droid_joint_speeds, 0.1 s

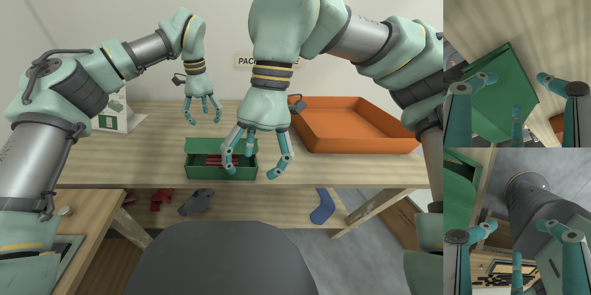R joints 113 26 -75 113 -89 119 59, 315 -61 224, -22 9 -97, -97 6 23, 74, tips 0 -45 146, 38 23 147, -39 22 147. L joints 108 15 -86 69 -117 122 15, 571 58 184, 3 -9 -100, 100 2 3, 74, tips 0 45 146, 38 -23 147, -39 -22 147. Torso joints 194. Base. Head 0 42. Camera 109 0 456, 74 0 -67, 0 -100 0

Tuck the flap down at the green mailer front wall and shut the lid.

[-0.26, -0.53, -0.24, -0.27, -0.22, -0.25, 0.11, 0.48, 0.000, 0.000, 0.000, 0.000, 0.000, 0.000, 0.000, 0.000, 0.000, -0.29, -0.51, -0.09, -0.48, -0.09, -0.22, 0.04, 0.48, 0.000, 0.000, 0.000, 0.000, 0.000, 0.000, 0.000, 0.000, 0.000, 0.000, 0.000, 0.000, 0.00, 0.00, 0.00]
